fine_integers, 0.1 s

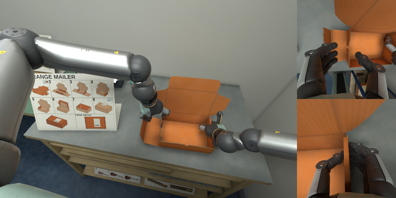R 601 -183 37, 71 7 -70, 10 -99 0, 4, tips 0 -9 142, 23 12 146, 0 12 146, -23 12 146. L 524 78 152, 30 -14 -94, 4 -99 16, 45, tips 0 32 145, 23 -31 146, 0 -31 146, -23 -31 147. Base. Camera 133 19 684, 66 16 -73, 24 -97 0
60105,-18314,3694,-28527,-1445,-12044,375,0,-905,14249,2303,1235,14631,0,1239,14592,-2303,1228,14579,52365,7830,15159,29486,997,4551,4501,0,3207,14508,2303,-3098,14640,0,-3064,14647,-2303,-3103,14683,0,0,0

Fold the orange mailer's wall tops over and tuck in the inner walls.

60379,-20803,3616,-28423,-1503,-12261,0,0,1099,13148,2303,-100,14111,0,123,14165,-2303,222,14183,52350,7800,15154,29484,1000,4560,4553,0,3250,14515,2303,-3119,14639,0,-3083,14644,-2303,-3090,14689,-5,-10,-4
